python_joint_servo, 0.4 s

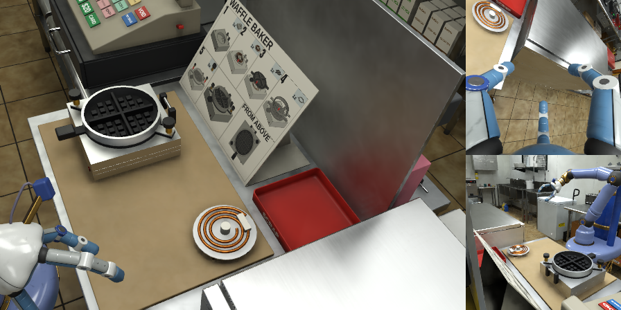R joints 81 -34 2 126 47 62 4, 277 -240 321, 71 -31 -64, -21 -95 23, 94, tips 0 -60 147, 46 26 147, -46 26 147. Torso joints 480. Base. Camera 256 -578 938, 37 56 -74, 88 -46 8
arm.servo_j([1.412, -0.589, 0.041, 2.208, 0.822, 1.088, 0.076])
arm.gripper.move(0.094)
arm.move_thumb(0.000, -0.060, 0.147)
arm.move_index(0.046, 0.026, 0.147)
arm.move_middle(-0.046, 0.026, 0.147)
torso.move(0.480)
base.move(0.000, 0.000, 0.000)

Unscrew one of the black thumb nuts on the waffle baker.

arm.servo_j([1.384, -0.550, 0.042, 2.154, 0.811, 1.113, 0.151])
arm.gripper.move(0.069)
arm.move_thumb(0.000, -0.046, 0.147)
arm.move_index(0.036, 0.020, 0.147)
arm.move_middle(-0.036, 0.020, 0.147)
